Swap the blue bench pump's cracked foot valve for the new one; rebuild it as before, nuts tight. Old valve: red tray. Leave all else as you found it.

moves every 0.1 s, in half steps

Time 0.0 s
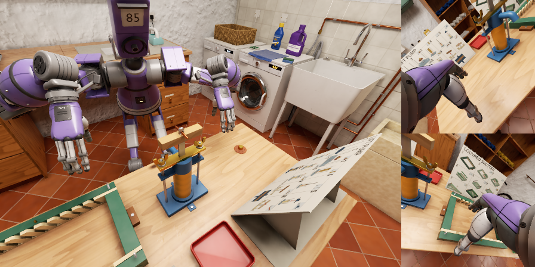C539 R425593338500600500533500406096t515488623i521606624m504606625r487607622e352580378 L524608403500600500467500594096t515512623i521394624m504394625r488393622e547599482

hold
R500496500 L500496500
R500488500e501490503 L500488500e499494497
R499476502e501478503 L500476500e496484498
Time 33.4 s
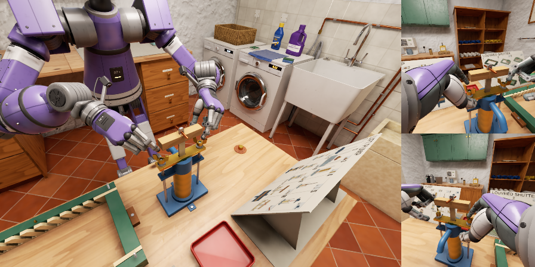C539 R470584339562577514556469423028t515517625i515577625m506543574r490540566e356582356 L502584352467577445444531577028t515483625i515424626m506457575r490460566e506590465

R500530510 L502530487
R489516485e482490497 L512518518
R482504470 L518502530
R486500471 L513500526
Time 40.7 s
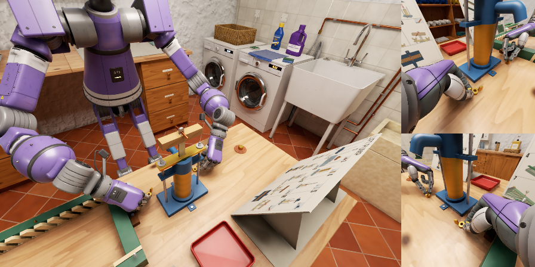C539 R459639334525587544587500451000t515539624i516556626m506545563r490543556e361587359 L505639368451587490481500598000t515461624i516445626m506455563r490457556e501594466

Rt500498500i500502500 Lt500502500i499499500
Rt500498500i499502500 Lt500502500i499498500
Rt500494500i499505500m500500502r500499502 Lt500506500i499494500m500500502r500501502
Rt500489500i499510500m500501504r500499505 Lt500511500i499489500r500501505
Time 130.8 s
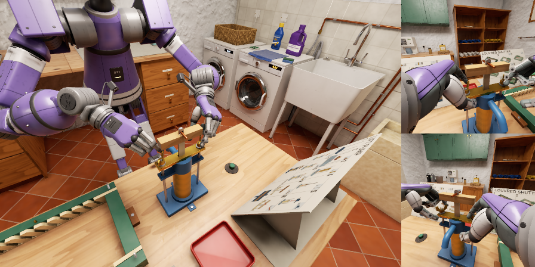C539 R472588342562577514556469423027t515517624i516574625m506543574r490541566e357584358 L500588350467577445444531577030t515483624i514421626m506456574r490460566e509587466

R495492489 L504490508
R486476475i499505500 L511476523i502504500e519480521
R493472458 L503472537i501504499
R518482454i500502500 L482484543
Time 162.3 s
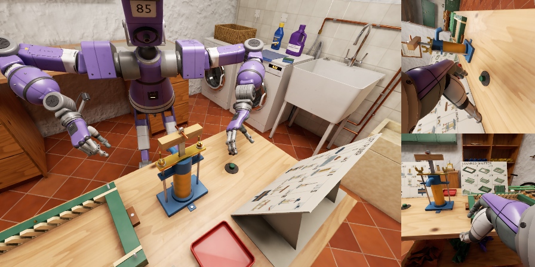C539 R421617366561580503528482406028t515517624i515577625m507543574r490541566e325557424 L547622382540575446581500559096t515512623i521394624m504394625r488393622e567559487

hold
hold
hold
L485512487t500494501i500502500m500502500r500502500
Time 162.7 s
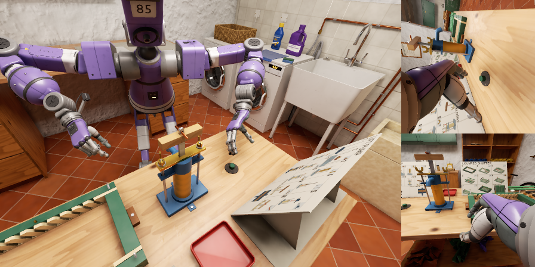C539 R421618366561580502528481406028t515517624i515577625m507543574r490541566e325557423 L547622382540575446581500559096t515512623i521394624m504394625r488393622e567559487

L474522474498500499500t500488501i500507501m500508500r500507500
L473530471t500485501i500512501m500513500r500511500
L473528471t500487500i500514500m500513500r500511500e481668480
L471528471t500487500i500513500m500512500r500511500e478616469
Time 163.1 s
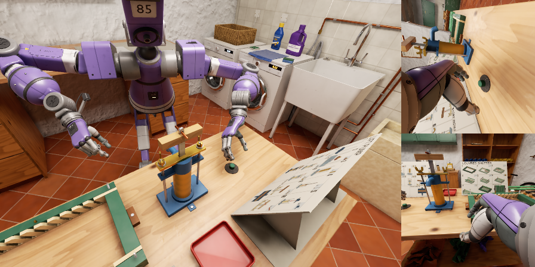C539 R421618366560580502528482406028t515517624i515577625m507543574r490541566e325557423 L541627376540574446581500559075t515497624i521407625m504407625r488404622e566591485

L474528474t500487500i500512500m500512500r500511500
L485530481t500486500i500513500m500512500r500511500
L495530490t500488500i500513500m500512500r500511500
L501530496t500491500i500511500m500512500r500512500
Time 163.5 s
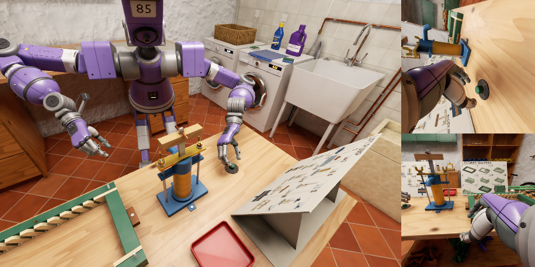C539 R421618366561580503528482406028t515517624i515577625m507543574r490541566e325557423 L538633372540574446581500559042t515480624i521424625m504422625r488419622e563602480

L502528499t501498500i500502500m500501500r500509500
L501526498t502484496i499509498m500504499r500508500
L501524498t500499500i500502500m500504500r500503500
L501514498t501489497i500507499m500506499r500502500
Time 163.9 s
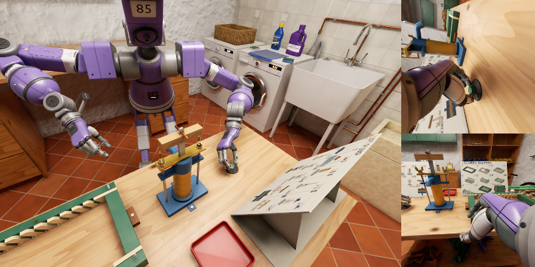C539 R421618366561580503528482406028t515517624i515577625m507543574r490541566e325557423 L538639372540574446581500559024t516469623i521433624m504429625r488429622e562604481

Lt499506502i500498501m500500501
Li500498501m500500501
Lt499508502i500497501
L500502500t500499501i500501501m500503500r500503500
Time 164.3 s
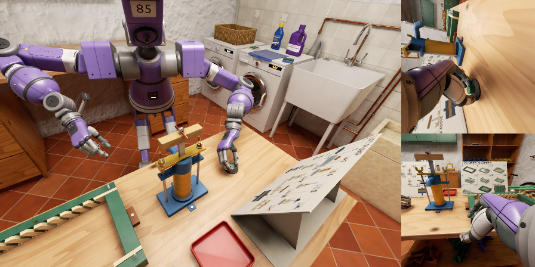C539 R421618366561580503528482406028t515517624i515577625m507543574r490541566e325557423 L538639372540574446581500559029t515475625i521432625m504430626r488430622e562605481

Lt500494500i500505500m500506500r500506500
Lt500493500i500506500m500506500
Lt500494500i500507500m500506500r500506500
Li501502500m500506500r500506500
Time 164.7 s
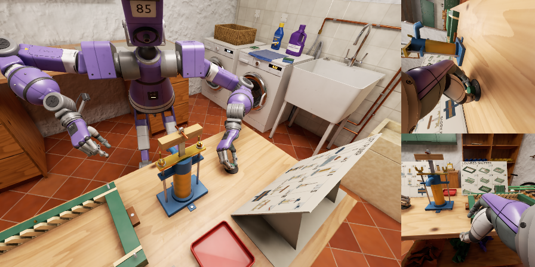C539 R421618366561580503528482406028t515517624i515577625m507543574r490541566e325557423 L538639372540574446581500559018t515470625i520435626m504437626r488436622e562605481

Lt500500499m500506499r500506500
R500500500 Lt500500499m500506500r500506500
Lt500493499i500505499m500501500r500505500
Lt501487497i500508498m500500499
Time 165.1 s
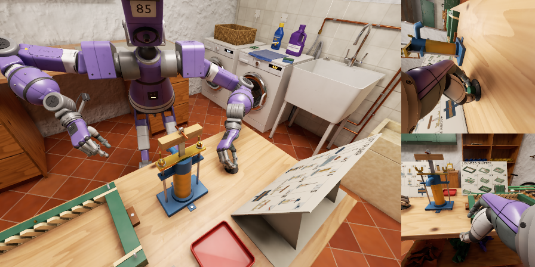C539 R421618366561580503528482406028t515517624i515577625m507543574r490541566e325557423 L538639372540574445581500559016t515470625i521436626m504442626r488444622e562605481

Lt502482495i499511497m500502498
Lt502482495i499512497
Lt502484495
Li500511497
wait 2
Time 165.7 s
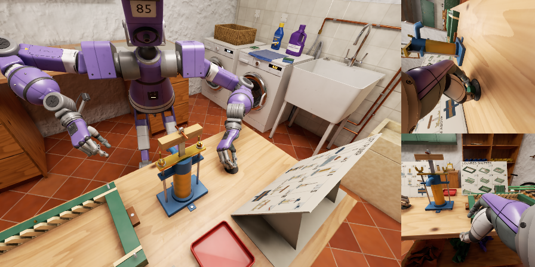C539 R421618366561580502528481406028t515517624i515577625m507543574r490541566e325557423 L538639372540574445581500559013t515467625i521436626m503442625r488445622e562605481

L501478496
L503452488502502501500
L505438468500506500500t501487496i499512496
L503446447500510500500t501489496i499511496
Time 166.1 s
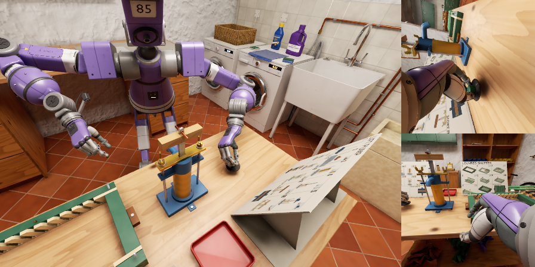C539 R421618366561580502528481406028t515517624i515577625m507543574r490541566e325557423 L539631369539574445582500558013t515466625i521435626m503442625r488446622e563603477

L503456418500516500500t501488496i499512496
L503464395500520500500t502486496i499513496
L500470385500524500500t502485495
L492470383498524499500
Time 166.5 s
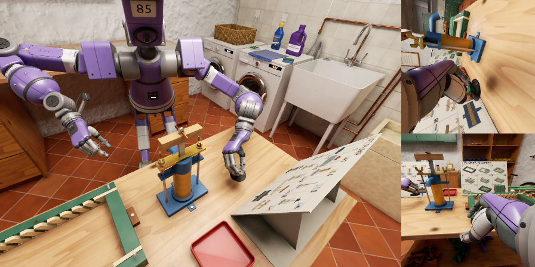C539 R421618366560580502528482406028t515517624i515577625m507543574r490541566e325557423 L539624349531575441589500546013t514467624i521436626m503442625r488446622e559607455

L473476390498522499500m501502499
L455482395498516499500
L435490406500512500500
L424498416500510500500
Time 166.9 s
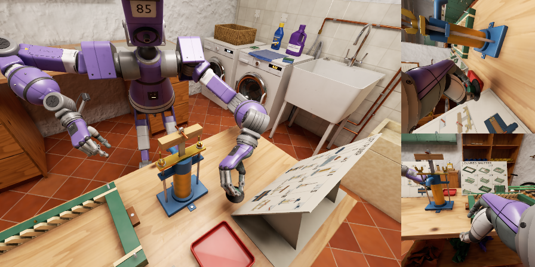C539 R421618366560580502528482406028t515517624i515577625m507543574r490541566e325557423 L532620330523574437594500535013t515466624i521435626m504442625r488446622e549606432

L426506418498508499500
L438512418498506499500
L463522419498504499500
L487532423498504499500
